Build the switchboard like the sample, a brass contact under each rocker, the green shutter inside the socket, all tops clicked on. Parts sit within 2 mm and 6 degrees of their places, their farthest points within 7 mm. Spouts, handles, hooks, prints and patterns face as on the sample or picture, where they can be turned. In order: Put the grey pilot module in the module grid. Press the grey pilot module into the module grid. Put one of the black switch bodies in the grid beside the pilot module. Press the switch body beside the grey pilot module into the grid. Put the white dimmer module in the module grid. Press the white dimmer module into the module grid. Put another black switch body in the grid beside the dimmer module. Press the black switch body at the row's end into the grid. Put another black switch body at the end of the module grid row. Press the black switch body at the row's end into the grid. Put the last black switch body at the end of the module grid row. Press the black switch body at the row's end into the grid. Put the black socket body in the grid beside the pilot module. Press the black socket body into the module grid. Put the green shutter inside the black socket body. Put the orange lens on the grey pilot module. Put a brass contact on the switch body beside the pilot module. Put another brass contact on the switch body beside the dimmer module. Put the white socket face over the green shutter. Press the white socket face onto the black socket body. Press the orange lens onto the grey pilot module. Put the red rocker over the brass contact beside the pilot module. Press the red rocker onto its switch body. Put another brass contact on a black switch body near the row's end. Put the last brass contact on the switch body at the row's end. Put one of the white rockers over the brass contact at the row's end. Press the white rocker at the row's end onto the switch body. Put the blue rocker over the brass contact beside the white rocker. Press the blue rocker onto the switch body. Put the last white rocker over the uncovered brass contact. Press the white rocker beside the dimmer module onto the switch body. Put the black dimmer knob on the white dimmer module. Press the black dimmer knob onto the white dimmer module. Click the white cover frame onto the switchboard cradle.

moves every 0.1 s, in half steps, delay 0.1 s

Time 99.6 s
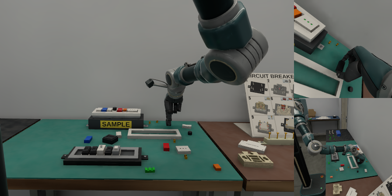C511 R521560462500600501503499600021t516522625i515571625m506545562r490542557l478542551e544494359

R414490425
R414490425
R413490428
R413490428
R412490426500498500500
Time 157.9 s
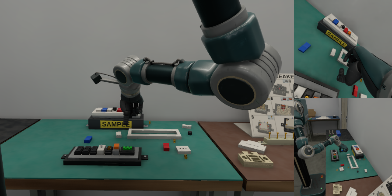C511 R486553435500600500501500600012t518527606i517566607m506543574r490540566l478539560e542501349

R536482600500502500500
R536482600500502500500
R537488599502502499500e486476566
R537496599502502499500
R537514597
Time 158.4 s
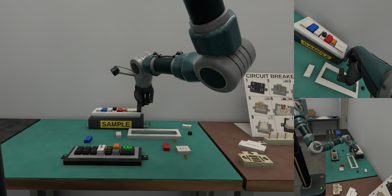C511 R497550463500600500503500600012t518527606i517566607m506543574r490540566l478539560e538496366

R532532590502502499500
R529550581
R525560568502502499500
R519558551
R512548536
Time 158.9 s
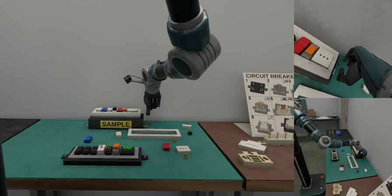C511 R504563484500600499504501600012t518527606i517566607m506543574r490540566l478539560e523492381

R507536521502502499500
R503524509
R503512501
hold
hold
